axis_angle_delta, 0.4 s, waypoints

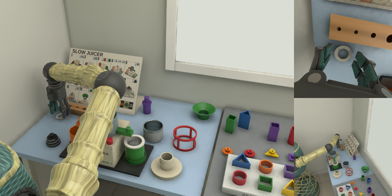R 802 260 35, 0 0 -100, -17 -98 1, 68. Base. Camera -293 -594 926, 80 28 -53, 32 -95 -1

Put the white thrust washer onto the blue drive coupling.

position: -0.1 0.0 -1.4
base: 0.0 0.0 0.0
